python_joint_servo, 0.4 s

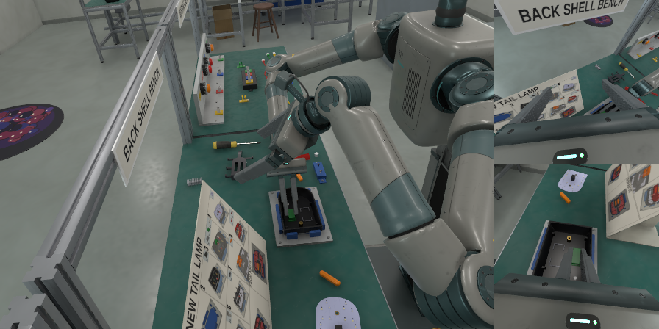R joints 67 31 -100 114 -115 36 -4, 465 76 887, 0 69 -72, 100 1 0, 19. L joints 60 60 -26 132 -99 85 41, 565 255 1253, 60 -44 -67, -43 -88 19, 128. Torso joints 794. Base. Camera 565 895 1705, 2 -80 -60, -99 5 -10
right.servo_j([1.165, 0.534, -1.740, 1.991, -2.002, 0.625, -0.073])
right.gripper.move(0.019)
left.servo_j([1.041, 1.040, -0.457, 2.306, -1.732, 1.475, 0.708])
left.gripper.move(0.128)
torso.move(0.794)
base.move(0.000, 0.000, 0.000)

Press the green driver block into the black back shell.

right.servo_j([1.145, 0.526, -1.749, 1.961, -2.004, 0.614, -0.093])
right.gripper.move(0.000)
left.servo_j([1.041, 1.037, -0.460, 2.299, -1.733, 1.475, 0.703])
